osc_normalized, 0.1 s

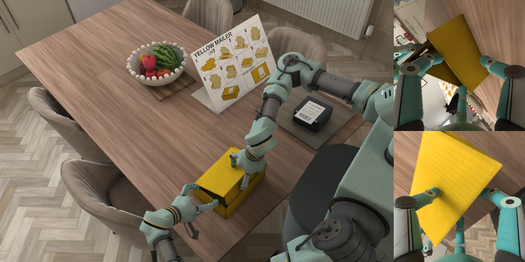R 412 -1 110, 23 -1 -97, -97 9 -23, 81, tips 0 -49 147, 41 26 146, -40 26 147. L 484 146 72, -9 -86 -50, 5 50 -86, 83, tips 0 52 146, 44 -17 147, -46 -16 147. Base. Camera 59 575 1127, 46 -47 -75, -78 -61 -9

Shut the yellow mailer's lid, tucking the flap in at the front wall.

[0.000, 0.006, 0.000, 0.000, 0.000, 0.000, -0.10, 0.000, 0.000, 0.000, 0.000, 0.000, 0.000, 0.000, 0.000, 0.000, -0.034, 0.089, 0.110, 0.010, 0.002, 0.002, -0.08, 0.000, 0.000, 0.000, 0.009, -0.005, 0.000, -0.010, -0.003, 0.001, 0.000, 0.000, 0.000]
